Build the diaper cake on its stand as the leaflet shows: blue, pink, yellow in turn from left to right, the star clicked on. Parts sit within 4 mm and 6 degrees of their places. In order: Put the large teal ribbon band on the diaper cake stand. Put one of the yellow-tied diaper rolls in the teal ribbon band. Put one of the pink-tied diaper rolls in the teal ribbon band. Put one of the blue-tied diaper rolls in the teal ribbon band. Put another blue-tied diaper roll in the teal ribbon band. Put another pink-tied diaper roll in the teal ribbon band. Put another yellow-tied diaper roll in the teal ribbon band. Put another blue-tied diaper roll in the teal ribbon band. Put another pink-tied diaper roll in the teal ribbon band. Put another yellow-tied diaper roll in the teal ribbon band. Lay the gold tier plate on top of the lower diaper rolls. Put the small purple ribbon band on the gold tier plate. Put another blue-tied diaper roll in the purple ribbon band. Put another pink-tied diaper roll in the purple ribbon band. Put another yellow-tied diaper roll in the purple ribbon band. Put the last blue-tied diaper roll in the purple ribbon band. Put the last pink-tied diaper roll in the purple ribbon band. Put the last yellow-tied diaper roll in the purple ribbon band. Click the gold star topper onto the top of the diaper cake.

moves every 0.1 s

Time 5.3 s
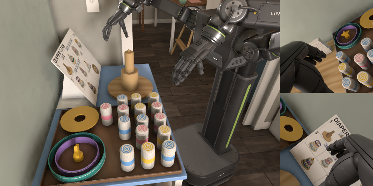C536 R475585473500600500409500460081t513490603i518589604m503589605r489590602l476588586e510556556 L539579378500600500591500541081t513510603i518411604m503410605r489410602l476412586e635542375

R501499501 L501499501
R501497501 L501496501
R501490501e500491499 L501490501e499490500
R501480501e500482499 L501480501e499481500
R501471501e500474499 L501472501e499473500
R501467501e500471498 L501467501e498470501
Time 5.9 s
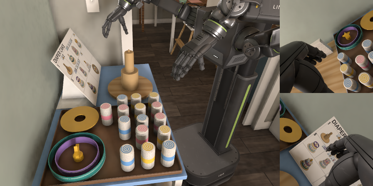C536 R475580473500600500409500460081t513490603i518589604m503589605r489590602l476588586e511551556 L539574378500600500591500541081t513510603i518411604m503410605r489410602l476412586e635538375

R501469501e500471499 L501468501e498470501
R501473501e499473499 L501472501e499472500
R501481501e499478500 L501481501e499477499
hold
hold
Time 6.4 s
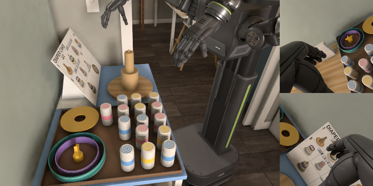C536 R475570473500600500409500460081t513490603i518589604m503589605r489590602l476588586e511541556 L539565378500600500591500541081t513510603i518411604m503410605r489410602l476412586e635527375

hold
hold
B500500499
R501499501 B499503493
B497508482
B494513468
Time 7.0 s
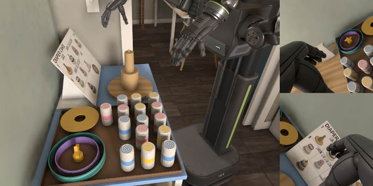C536 R475570474500600500408500461081t513490603i518589604m503589605r489590602l476588586e513541557 L537564379500600500592500539081t513510603i518411604m503410605r489410602l476412586e633527373

B492518456
B491523445
B490528436
B489531429
B488532425
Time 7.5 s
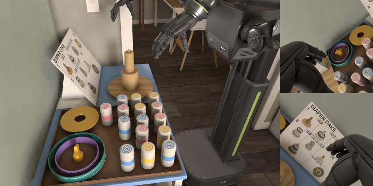C536 R483570492500600500402500479081t513490603i518589604m503589605r489590602l476588586e538541567 L526564387500600500598500521081t513510603i518411604m503410605r489410602l476412586e617527362

B488533423
B488533423
B488531426
B489528431
B491525439
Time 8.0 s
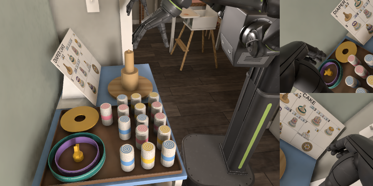C536 R502569516500600500400500509081t513490603i518589604m503589605r489590602l476588586e573541572 L511564403500600500600500491081t513510603i518411604m503410605r489410602l476412586e592527353

B492522449
B493517461
B495511473
B498505487
hold
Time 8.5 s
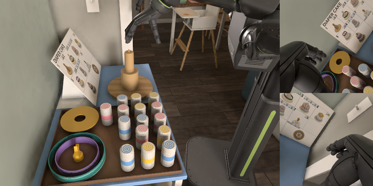C536 R511569525500600500403500522081t513490603i518589604m503589605r489590602l476588586e589541571 L506564411500600500598500478081t513510603i518411604m503410605r489410602l476412586e580527352

hold
hold
hold
hold
hold
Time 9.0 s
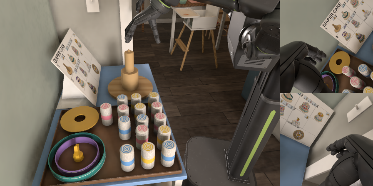C536 R511570525500600500402500522081t513490603i518589604m503589605r489590602l476588586e589541571 L506564412500600500598500478081t513510603i518411604m503410605r489410602l476412586e580527351

Li501500500r500511501l500503502
Lm501500500r500539494l501520506
Li502500500m502500500r501551474l505547495
Lr502540458l506551471
Lr502518462l504532461
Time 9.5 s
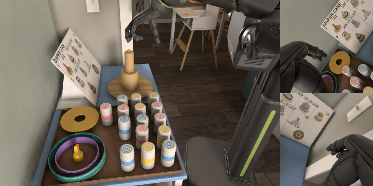C536 R511570525500600500402500522081t513490603i518589604m503589605r489590602l476588586e589541571 L505564412500600500598500478081t513510603i520411604m505410605r491462577l481459581e580527351

Lr500504479l501508473
Lr501501492l500499487
Lr500500498l500499496
L501499499r500500499
L501499495500498500500l500500499
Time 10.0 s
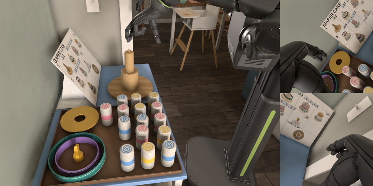C536 R511570525500600500402500522081t513490603i518589604m503589605r489590602l476588586e589541571 L505564412500600500598500478081t513511603i520411604m505410605r491466556l482467551e580527351

L500499488501496501500e505502496
L499498479502494501500e509504493
L498498470503491502500e513507490
L497499461504488502500e517510487
L498502454505486502500e519514485
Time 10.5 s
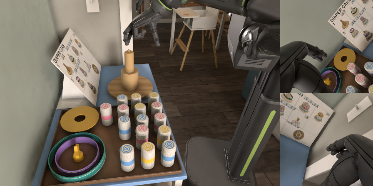C536 R511570525500600500402500522081t513490603i518589604m503589605r489590602l476588586e589541571 L504564403498600503599502487081t513511603i520411604m505410605r491466556l482467551e585530348

L498505449506484501500e521518483
L500510446507484500500e521523482
L501516445509483500500e520528482
L501522448510483499500
L501529454511484498500e514537483
